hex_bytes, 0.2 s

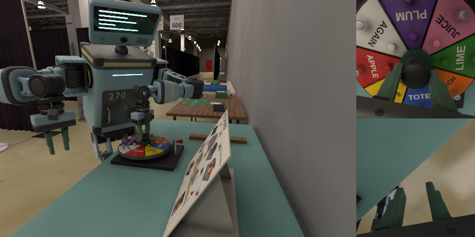R -394 264 585, 0 100 0, -68 0 -73, 32. L -166 326 874, 1 100 1, 52 -1 85, 41. Base. Camera 433, 0 27 96, 100 0 0

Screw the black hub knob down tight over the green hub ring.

800800800800800800B477F0808800800800800FC8800800800
